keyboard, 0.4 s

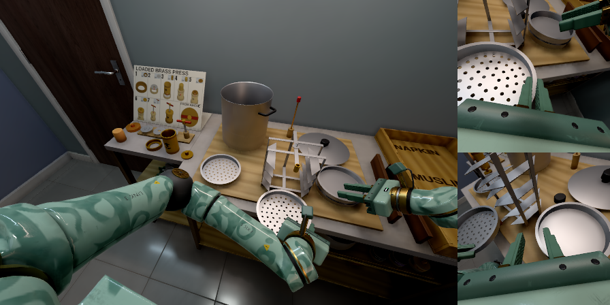R 373 484 344, -53 58 62, 76 0 65, 36. L 234 525 248, 52 57 64, 78 -1 -62, 8. Base. Camera 1412, 0 68 73, 100 0 0

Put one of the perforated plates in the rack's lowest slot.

L> d25 f1 w60 x8
